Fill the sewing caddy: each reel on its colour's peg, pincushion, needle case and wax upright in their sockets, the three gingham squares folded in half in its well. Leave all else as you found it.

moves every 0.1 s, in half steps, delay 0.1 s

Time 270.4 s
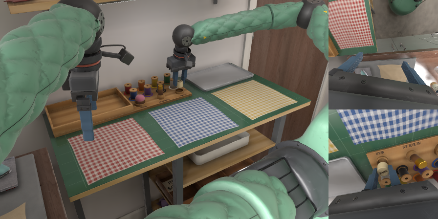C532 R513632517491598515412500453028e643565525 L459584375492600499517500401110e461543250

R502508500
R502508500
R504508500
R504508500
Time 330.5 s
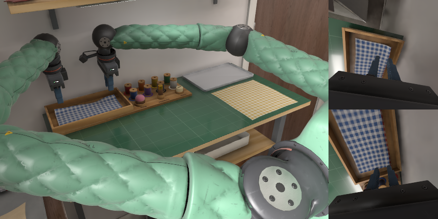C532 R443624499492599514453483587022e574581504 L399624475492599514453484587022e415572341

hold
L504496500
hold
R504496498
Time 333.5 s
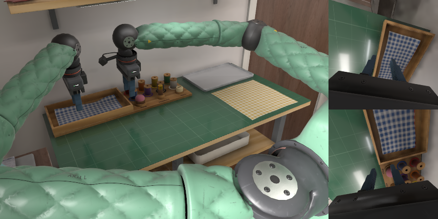C532 R467622480494599509452489587040e590580514 L423621457494599509452489587040e412587328

R577494464496500496500 L575494462494500497500
R580496475496500496500 L580496475
R586498499496500498500 L588498501496500496500
R594500516e571510530 L596500518
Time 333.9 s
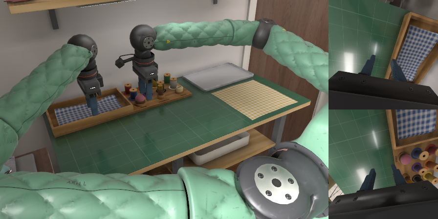C532 R483621472496600507452492587044e601581519 L439621448496600506452492587044e413587324

R597502530498500498500e583508531 L599502530
R601504534498500498500 L603502534
R601506536498500498500 L601504534498500498500
R599504536498500498500 L597504536e505484584
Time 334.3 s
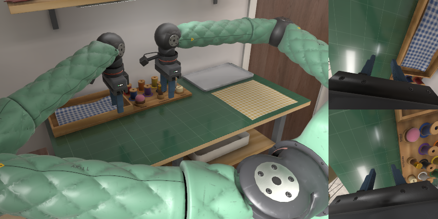C532 R504622477497600505452494588044e620582525 L461622454497600505452494587044e413584337

R599504536498500498500 L599504536e509482588
R599504536498500498500 L599502534e511484587
R599504536 L601502534498500498500e516488597
R599502536498500498500 L599502536e518490597
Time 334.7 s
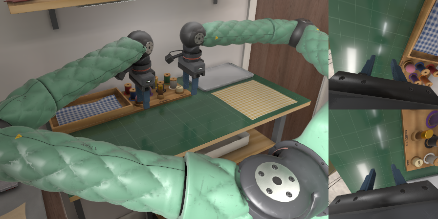C532 R525624485497600504452495588044e643585530 L482623461497600504452495587044e415579354

R599504536 L599506536e524490600
R599504536 L599504536e528488598
R601504536 L601504536498500498500e532490602
R599504536498500498500 L599502536e536492601
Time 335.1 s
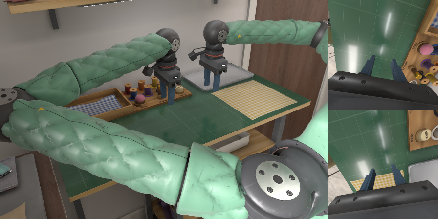C532 R547625493498600503452496588044e667588529 L503625469498600503452496587044e420575375

R599504536 L599504536e540490599
R599504536 L599504536
R599504536498500498500 L601504534500500498500
R599504536 L599504534
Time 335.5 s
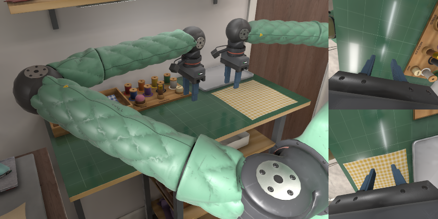C532 R568627501498600502452497588044e691591525 L525626477498600502452498587044e429572395

R595504534e597514464 L595504534498500498500e558496592
R595502532500500498500e595510458 L595502534e562494589
R595502532e591514456 L595502532e565500587
R589504531500500498500e583516455 L591504531e563504579
